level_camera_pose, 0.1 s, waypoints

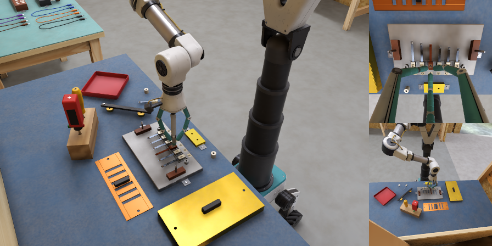R -37 750 758, 0 100 0, -3 0 100, 16, tips 0 -14 200, 12 7 199, -12 7 200. Base. Camera 808, 0 67 75, 100 0 0
R491688440500600500497500600016t500500500i500500500m500500500 B500500500

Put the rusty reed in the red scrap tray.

R491692440500600500498500600016i501500500
